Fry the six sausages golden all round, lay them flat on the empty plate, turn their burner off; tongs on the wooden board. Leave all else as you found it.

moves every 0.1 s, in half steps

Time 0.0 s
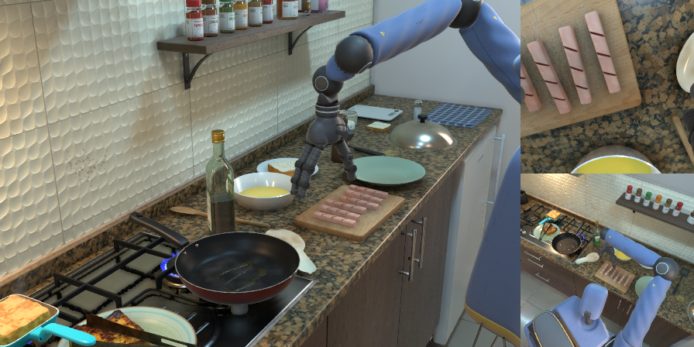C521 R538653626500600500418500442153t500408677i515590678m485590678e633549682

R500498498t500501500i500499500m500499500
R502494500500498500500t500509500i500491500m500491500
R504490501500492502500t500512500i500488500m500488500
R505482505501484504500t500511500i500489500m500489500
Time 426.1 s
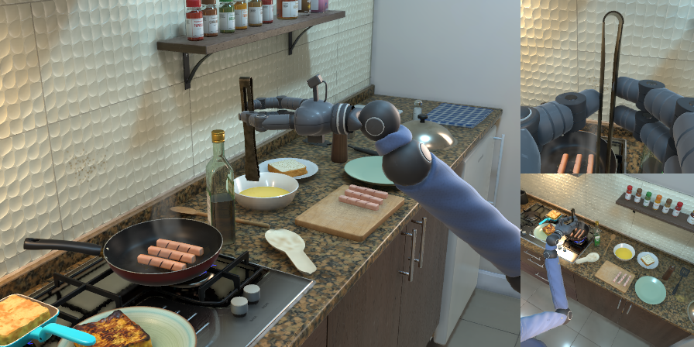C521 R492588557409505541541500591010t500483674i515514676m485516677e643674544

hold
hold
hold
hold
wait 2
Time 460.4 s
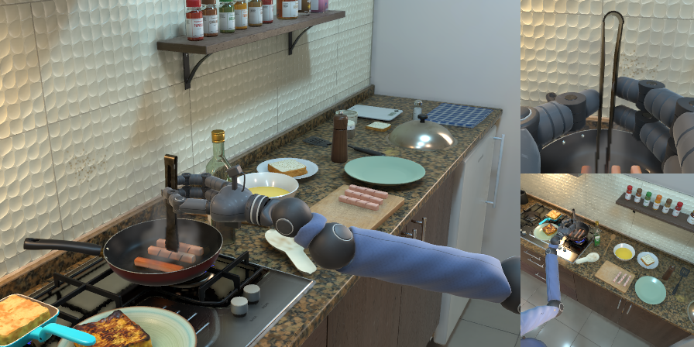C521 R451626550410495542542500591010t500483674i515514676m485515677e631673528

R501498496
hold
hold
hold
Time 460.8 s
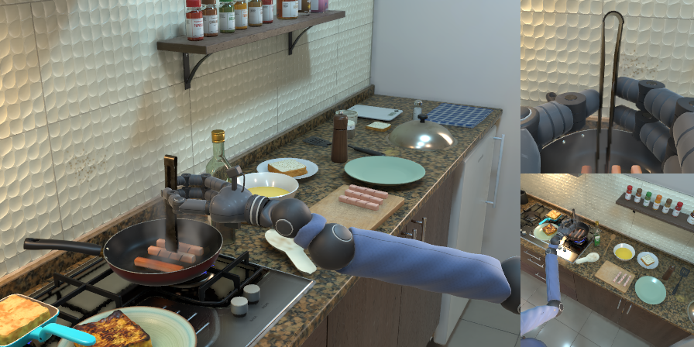C521 R451627550410494542542500591010t500483674i515514676m485515677e631673528

R502496498
R502496500
hold
hold
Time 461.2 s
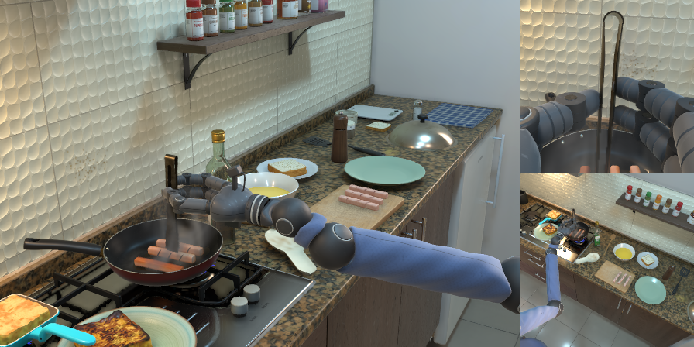C521 R451627550410494542542500591010t500483674i515514676m485515677e631673528

R501496496
hold
R499498504
R494500515
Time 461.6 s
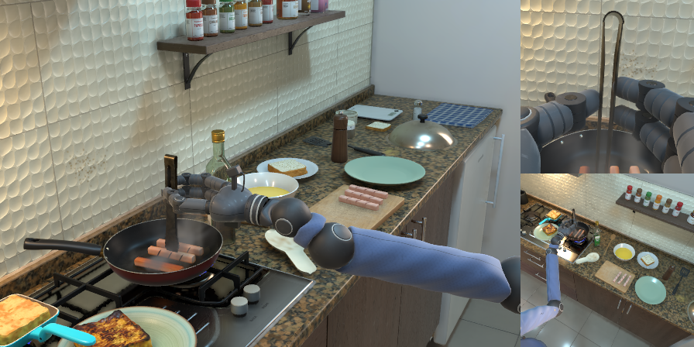C521 R451627551410494542542500591010t500483674i515514676m485515677e631673528

R490502529
R487502539
R489508533
R496516516
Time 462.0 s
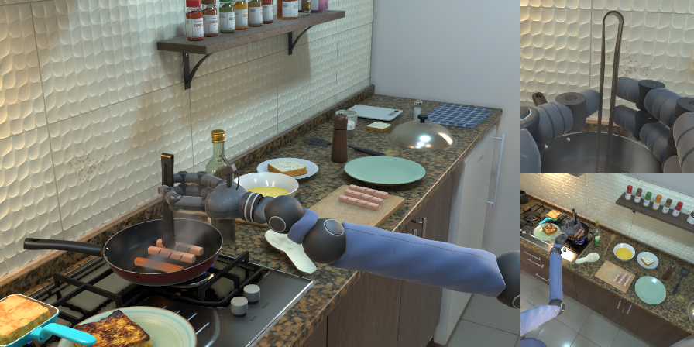C521 R448628558410494542542500591010t500483674i515514676m485515677e630672531

R500516502e501500504
R501510496e499498504
Re498498502
R501502496
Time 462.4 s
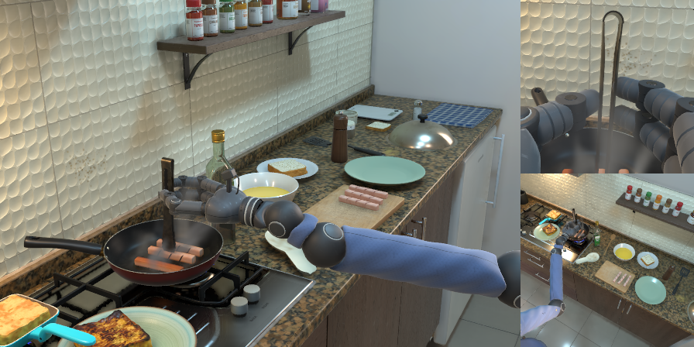C521 R448631559410494542542500591010t500483674i515514676m485515677e630672531

R499500492
R498500488
R496500483
R494502483
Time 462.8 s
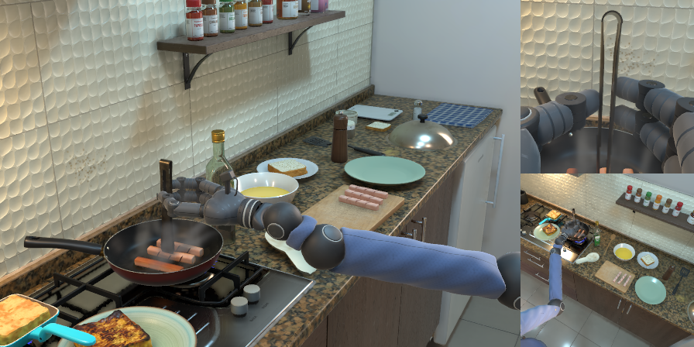C521 R447631557410494542542500591010t500483674i515514676m485516677e630672530

R494504483
R494504483
R496492483
R498474486
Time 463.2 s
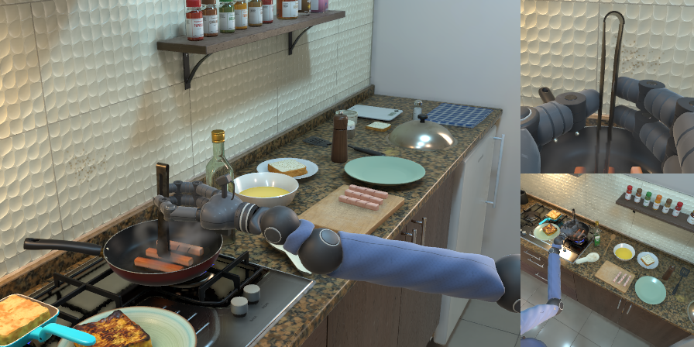C521 R446632554410494542542500591010t500483674i515514676m485515677e628672528

R507466495e493492509
R521468507e505496519
R536478517e523506523
R545488522e533512523
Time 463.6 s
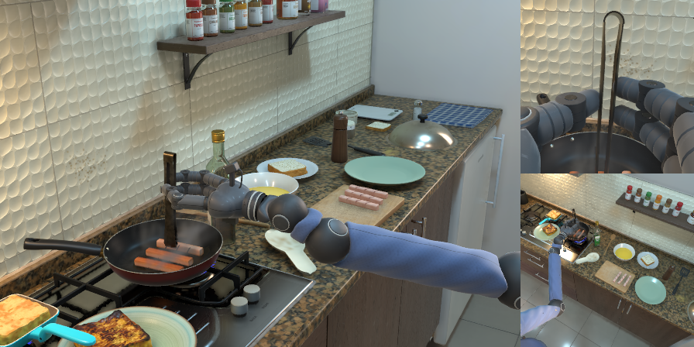C521 R451627556410495542542500591010t500483674i515514676m485515677e630672531

R540494520e530510520
hold
R504496499
hold
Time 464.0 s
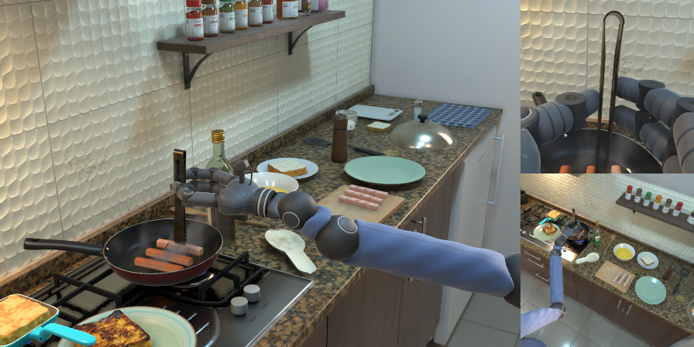C521 R455627558410495542542500591010t500483674i515514676m485515677e635674533

hold
R498498512
R494502527
R489504539
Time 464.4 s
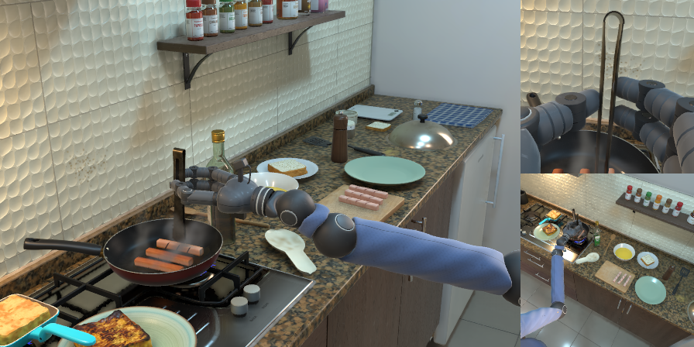C521 R453627563410494542543500591010t500483674i515514676m485515677e634673534

R486506541
R492512525
R499518506e501498506
R503514496e502500502
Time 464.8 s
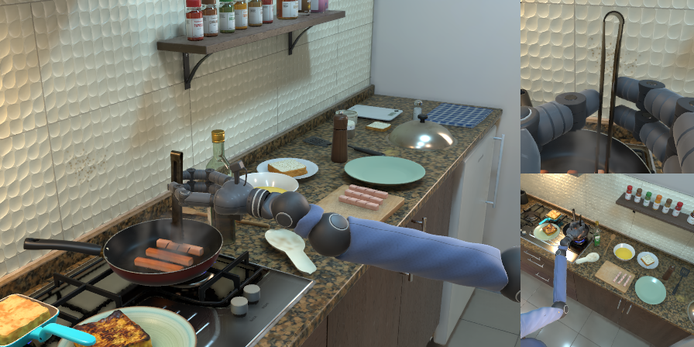C521 R452631568410494542542500591010t500483674i515514676m485515677e634672537

R503506496e498500500
R501504496500502500500e496500497
R499500494
R497500490
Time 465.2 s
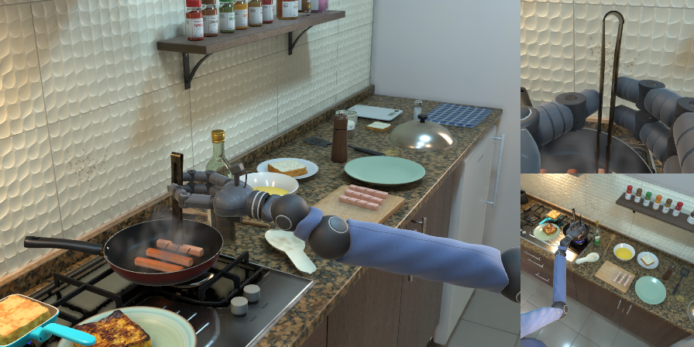C521 R452631567410494543543500590010t500483674i515514676m485515677e634672536

R496500485
R494502483
R494504483t500520491i500485494m500484493
R494504483
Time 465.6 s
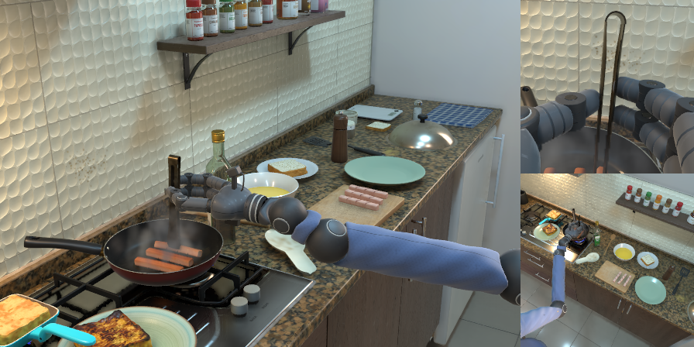C521 R450632565410494543543500590010t500483674i515514676m485515677e633672534

R494500483
R496482485
R499466490
R502450498e488486512
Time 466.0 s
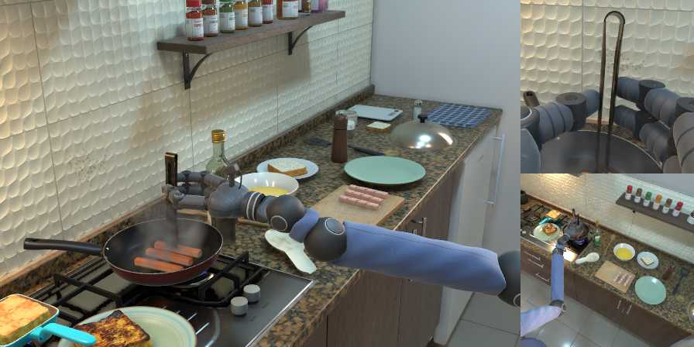C521 R449629563410494543543500590010t500483674i515515677m485515677e631672533

R507442505
R516450502
R529464494500500498500
R551456485499500496500
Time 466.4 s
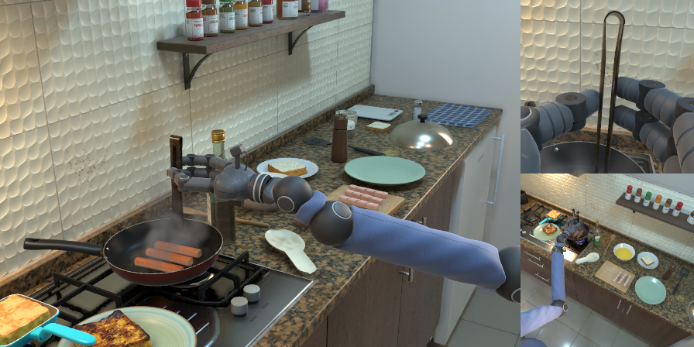C521 R454620563410496543543500590010t500483674i515515677m485515677e631671535

R569438481499500496500e530508520
R580428479499500496500e529506522
R582426479497500495500e526506518
R584426477497500494500e520506515
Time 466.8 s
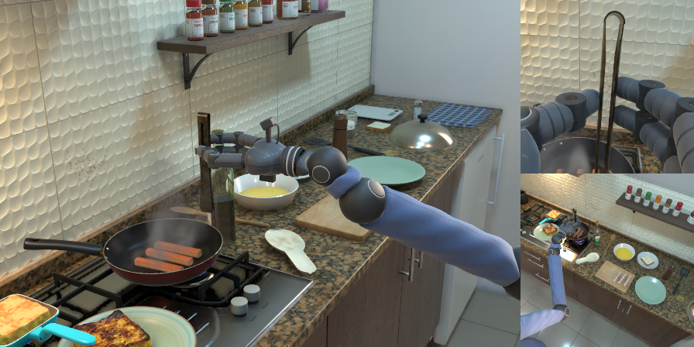C521 R471605559410500543543500590010t500483674i515515677m485515677e638673539

R584424477499500494500e516502514
R580428479499500496500e510500514
R575432480499500496500e504496515
R557448484499500496500e500494512
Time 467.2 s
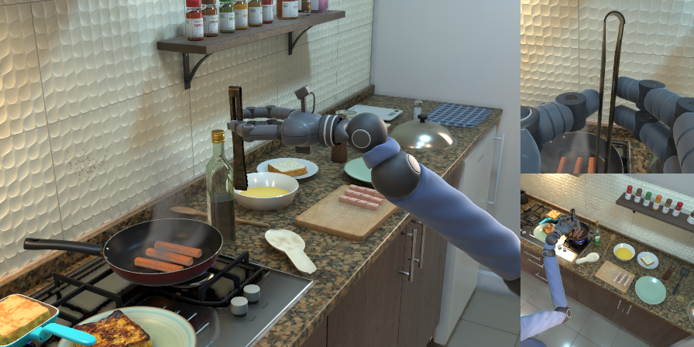C521 R486593555410504542542500591010t500483674i515515677m485515677e641673542

R536464489
R515482492
hold
R501496496500502500500
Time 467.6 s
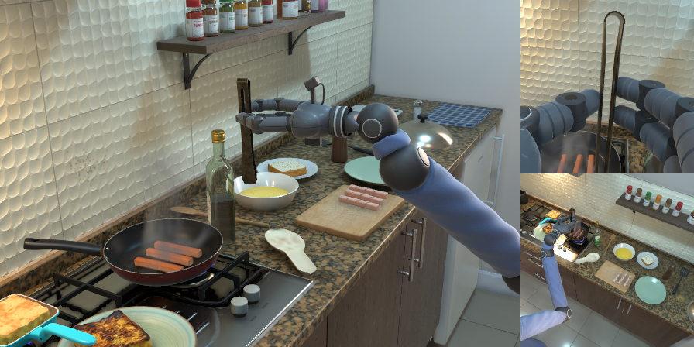C521 R491589554410505542543500591010t500483674i515515677m485515677e640673543

hold
hold
hold
hold
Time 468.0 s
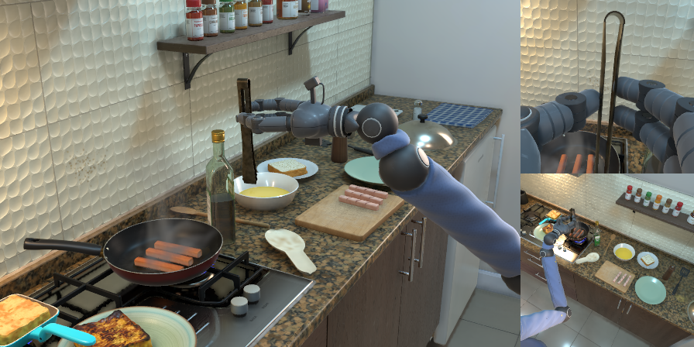C521 R491589554410505543543500590010t500483674i515515677m485515677e640672543

R501496494
hold
hold
hold
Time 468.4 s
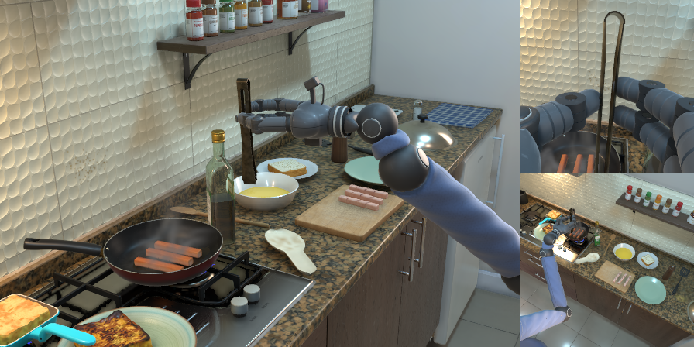C521 R491589554410505543543500590010t500483674i515515677m485515677e640672543

hold
hold
hold
hold
hold
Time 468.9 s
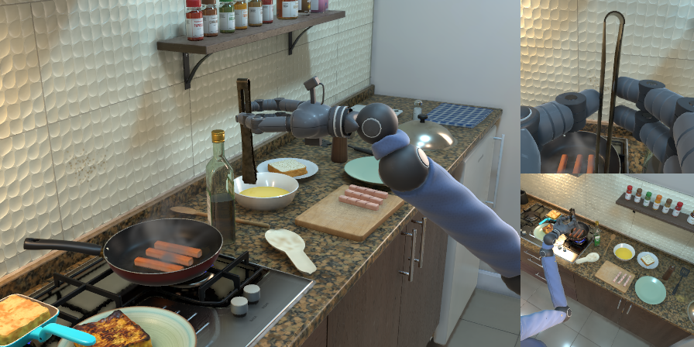C521 R491589554410505543543500590010t500483674i515515677m485515677e640672543

hold
hold
hold
hold
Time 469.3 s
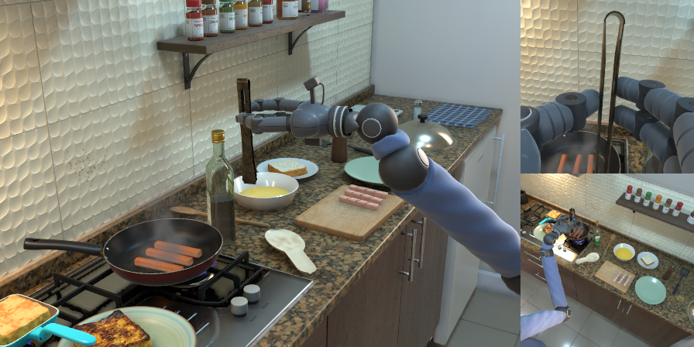C521 R491589554410505543543500590010t500483674i515515677m485515677e640672543

hold
hold
hold
hold
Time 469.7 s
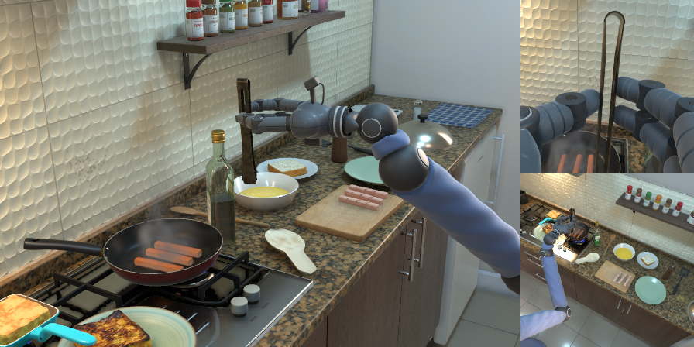C521 R491589554410505543543500590010t500483674i515515677m485515677e640672543

hold
hold
hold
hold
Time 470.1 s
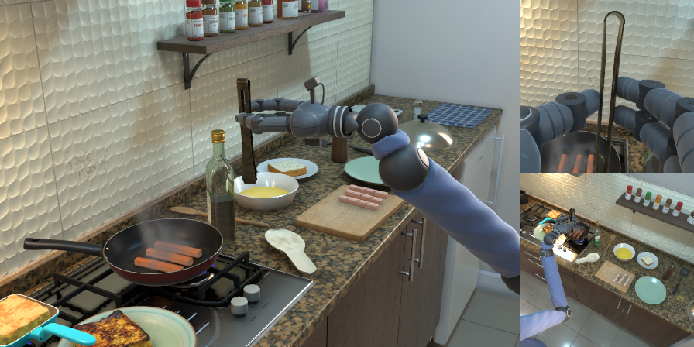C521 R491589554410505543543500590010t500483674i515515677m485515677e640672543

hold
hold
hold
hold
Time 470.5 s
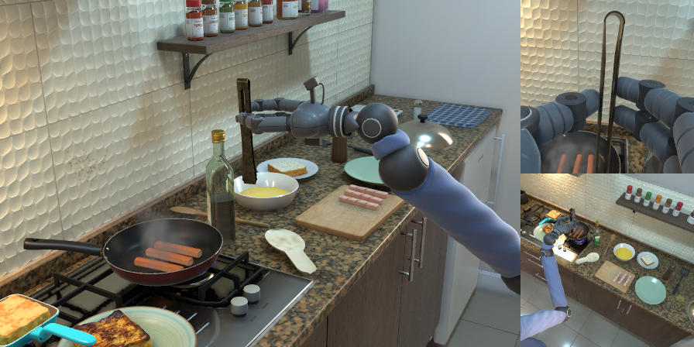C521 R491589554410505543543500590010t500483674i515515677m485515677e640672543

hold
hold
hold
hold
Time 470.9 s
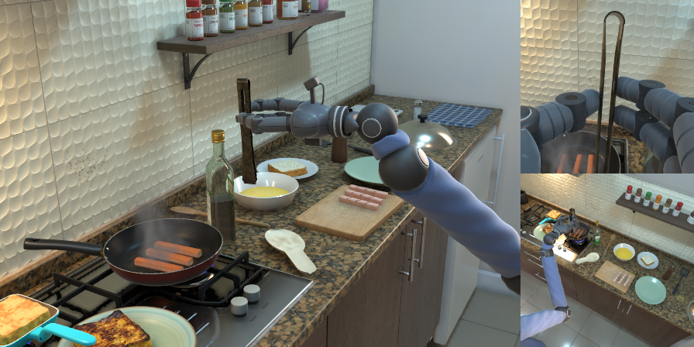C521 R491589554410505543543500590010t500483674i515515677m485515677e640672543

hold
hold
hold
hold
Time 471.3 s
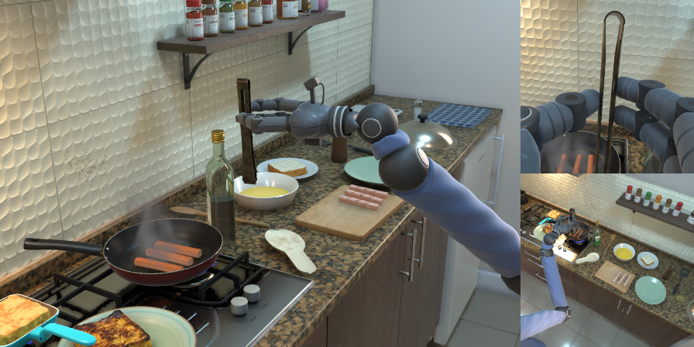C521 R491589554410505543543500590010t500483674i515515677m485515677e640672543

hold
hold
hold
hold
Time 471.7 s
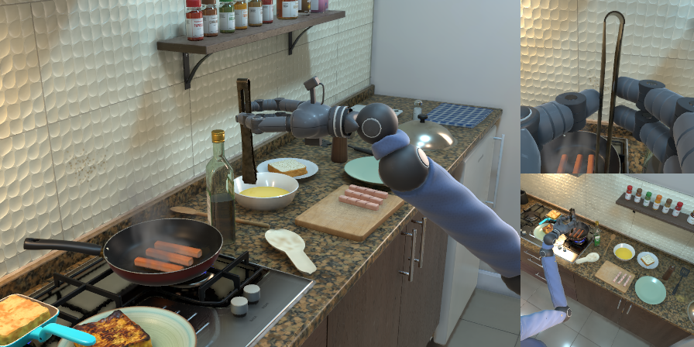C521 R491589554410505543543500590010t500483674i515515677m485515677e640672543

hold
hold
hold
hold
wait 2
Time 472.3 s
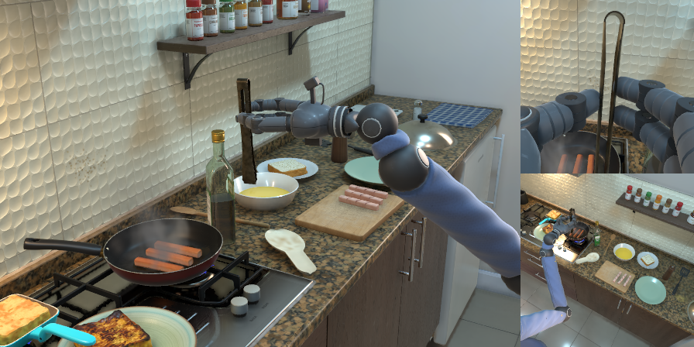C521 R491589554410505543543500590010t500483674i515515677m485515677e640672543

hold
hold
hold
hold
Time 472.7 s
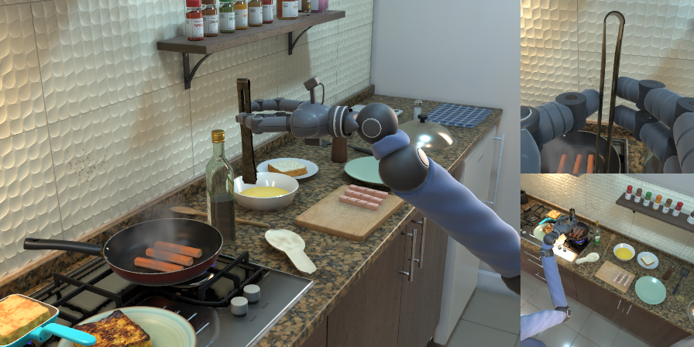C521 R491589554410505543543500590010t500483674i515515677m485515677e640672543

hold
hold
hold
hold
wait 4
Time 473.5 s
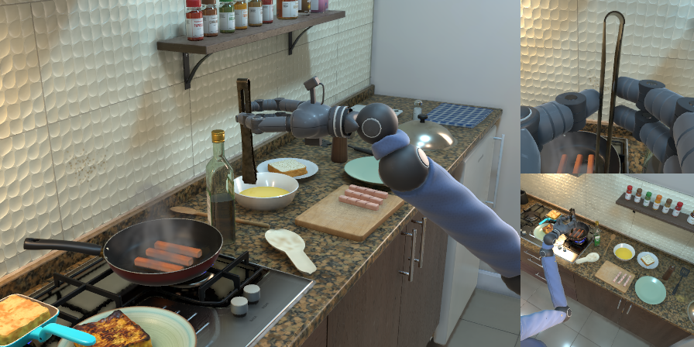C521 R491589554410505543543500590010t500483674i515515677m485515677e640672543

hold
hold
hold
hold
hold
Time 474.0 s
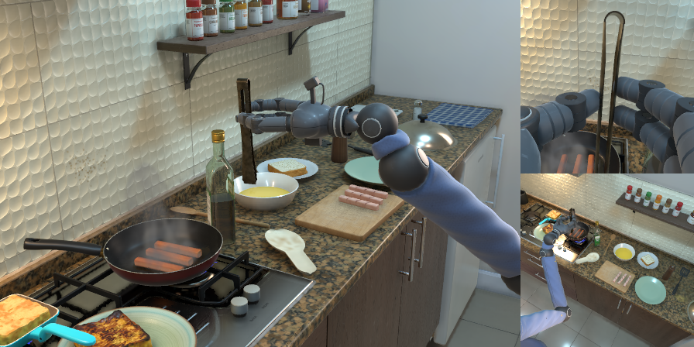C521 R491589554410505543543500590010t500483674i515515677m485515677e640672543

hold
hold
hold
hold
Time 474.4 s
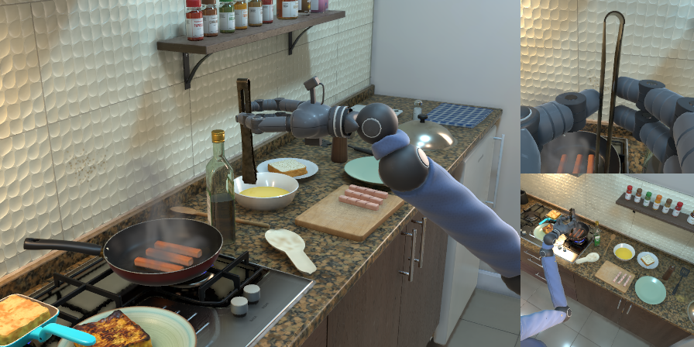C521 R491589554410505543543500590010t500483674i515515677m485515677e640672543

hold
hold
hold
hold
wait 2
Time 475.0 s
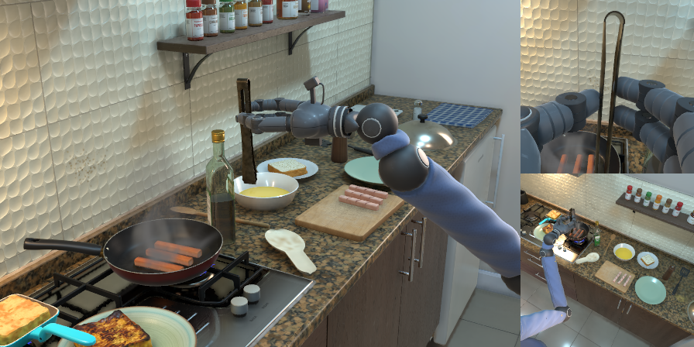C521 R491589554410505543543500590010t500483674i515515677m485515677e640672543

hold
hold
hold
hold
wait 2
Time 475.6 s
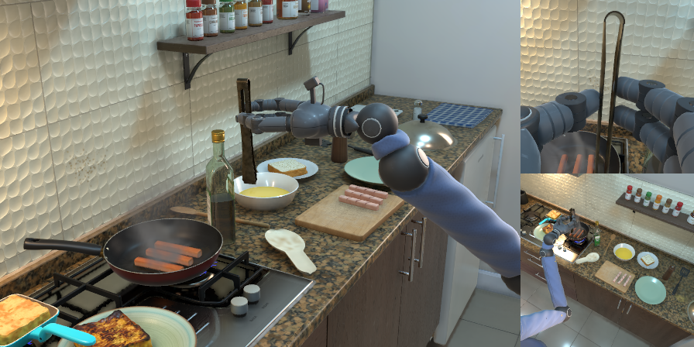C521 R491589554410505543543500590010t500483674i515515677m485515677e640672543

hold
hold
hold
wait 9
Ri500484493
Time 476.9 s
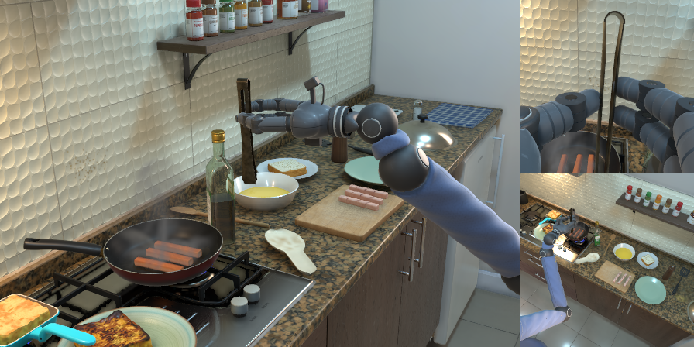C521 R491589554410505543543500590010t500483674i515515677m485515677e640672543

hold
hold
hold
hold
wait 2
